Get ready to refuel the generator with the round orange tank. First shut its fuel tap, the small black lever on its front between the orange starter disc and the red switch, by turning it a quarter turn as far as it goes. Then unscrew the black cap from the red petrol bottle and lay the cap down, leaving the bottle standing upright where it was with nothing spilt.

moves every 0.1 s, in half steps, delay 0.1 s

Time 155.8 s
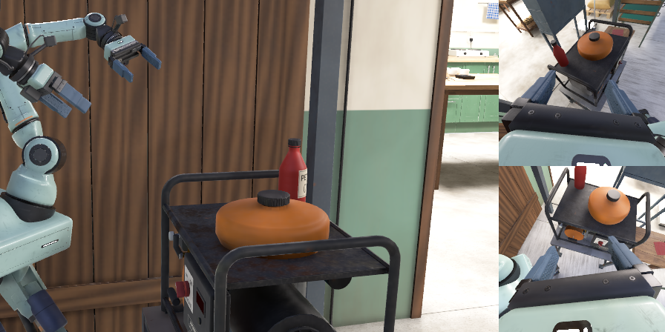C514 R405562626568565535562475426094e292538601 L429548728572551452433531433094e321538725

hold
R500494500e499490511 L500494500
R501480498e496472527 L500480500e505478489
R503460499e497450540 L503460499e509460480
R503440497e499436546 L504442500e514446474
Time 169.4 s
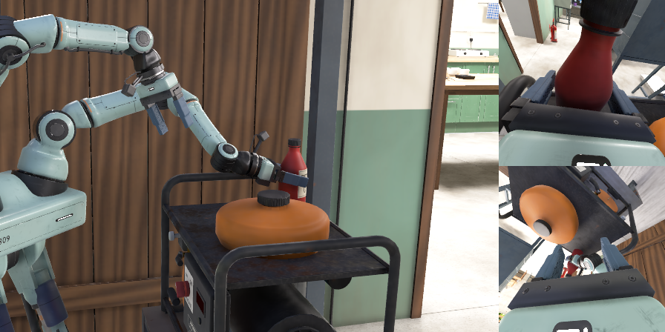C514 R459575652541591508417534545069e372523607 L543618707594527522523500403093e439562735

L500500500500500500460
L500500500500500500490
L500500500500500500490
L500500500502500501490
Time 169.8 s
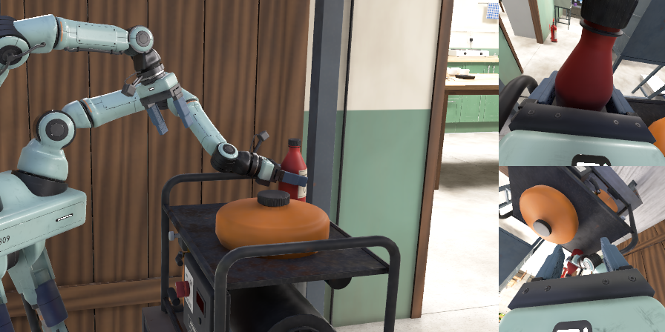C514 R459575652541591508417534545069e372523607 L543618708594527522523500403082e439562735

hold
hold
L500500500500500500500
hold
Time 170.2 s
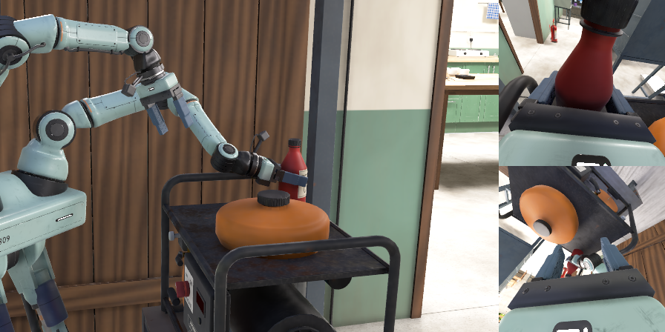C514 R459575652541591508417534545069e372523607 L543618707594527522523500403082e439562735

hold
hold
hold
L500486500
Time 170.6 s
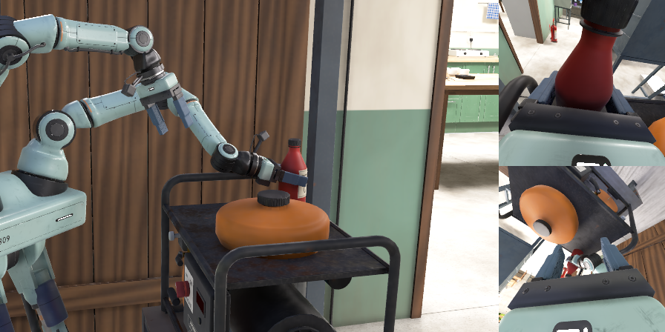C514 R459575652541591508417534545069e372523607 L543618707594527522523500403082e439562735

L497470497500502500500
L482456487500514500500
L462452476500526500500
L444464468501538498500
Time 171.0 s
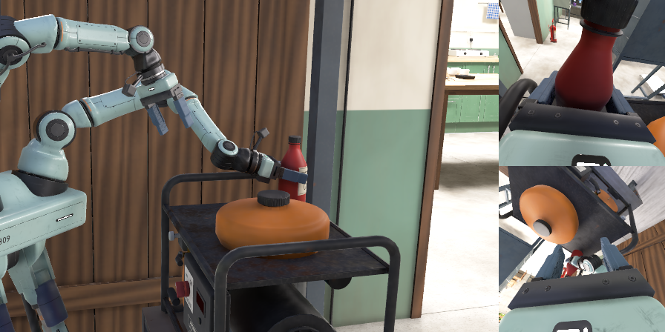C514 R460575652541591508417534545069e372523607 L543615707594528520521500402082e438559735

L434478461501546498500
L430490457500550500500
L428496456500550500500
L428496456500550500500
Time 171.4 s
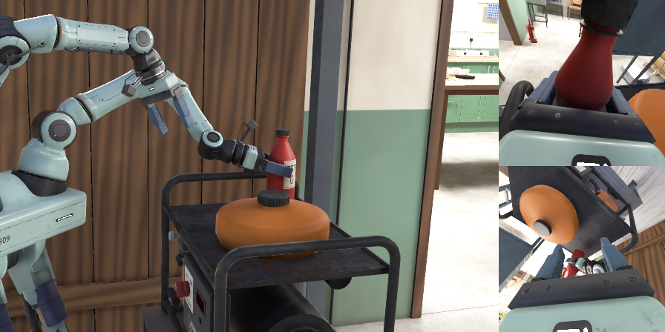C514 R460575652541591508417534545069e372523607 L533610701596527498498500400082e430551742

L426498455500550500500
L426496455500550500500
L424498454500552500500
L423498452500552500500
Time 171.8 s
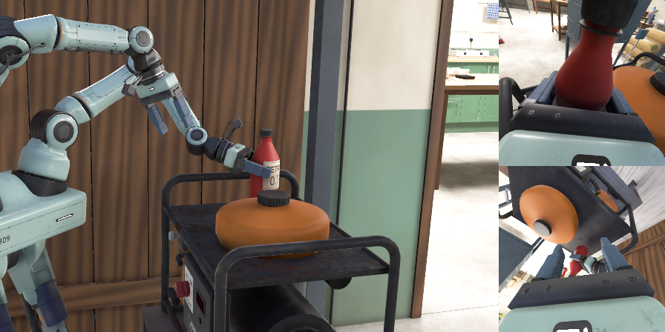C514 R460575652541591508417534545069e372523607 L521610694592527472471500404082e422548750

L421498451500552500500
L418498447501550498500
L417498445501550498500
L417498442501550498500
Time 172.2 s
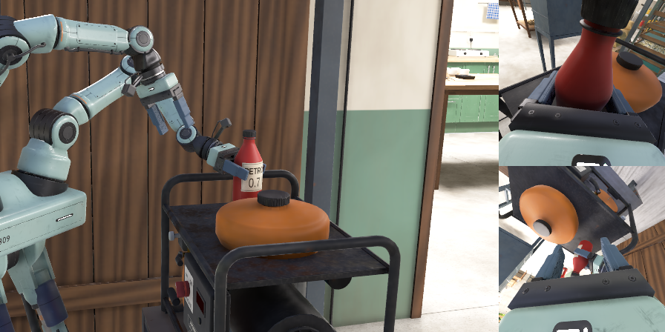C514 R460575652541591508417534545069e372523607 L508610686580528447445500417082e415553760

L414498439498552499500
L412500433498550499500
L409500430498550499500
L406500422499550497500
